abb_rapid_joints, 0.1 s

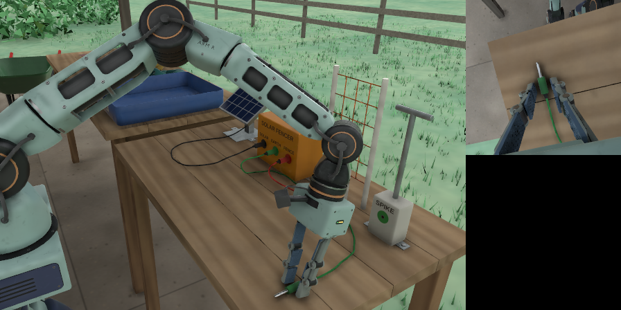R joints -1 57 -46 82 31 69 131, 474 -263 885, -26 0 -97, -1 100 0, 31. Torso joints 361. Base. Camera 90 -678 1415, 45 78 -44, 86 -50 0
MoveAbsJ [-0.9,56.9,-45.6,82.5,30.8,68.5,130.7], vmax, fine, tool0;
g_MoveTo 30.7;
Set_torso [361.0];
Set_base [0.0,0.0,0.0];

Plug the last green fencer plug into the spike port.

MoveAbsJ [-0.8,57.0,-45.5,82.5,31.0,68.3,130.7], vmax, fine, tool0;
